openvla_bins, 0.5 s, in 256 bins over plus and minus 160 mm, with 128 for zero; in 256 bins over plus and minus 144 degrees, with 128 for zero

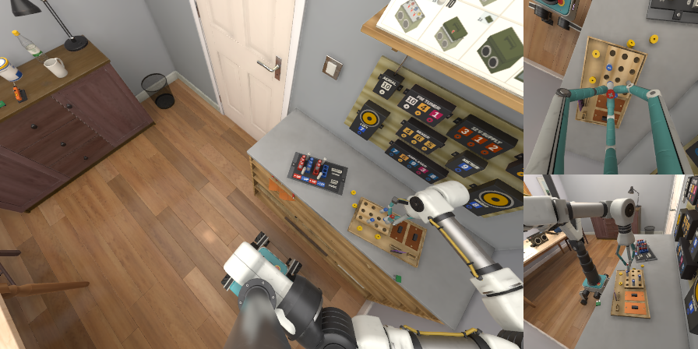R 555 180 884, 1 40 92, 71 -65 28, 12, tips 0 -13 198, 10 6 199, -11 6 199. Base. Camera 1045, -1 -40 -91

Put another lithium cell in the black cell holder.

61 65 152 128 126 123 0 128 128 128 128 128 128 128 128 128 128 128 128
